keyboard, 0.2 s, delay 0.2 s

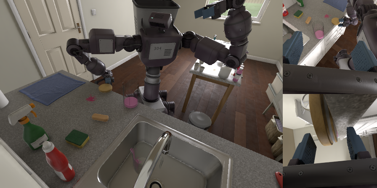R -235 609 890, 24 0 -97, 3 100 0, 60. L 315 93 820, -93 37 -8, -4 14 99, 94. Camera 1532, 2 61 79, 100 -4 0

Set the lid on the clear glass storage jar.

R> x40
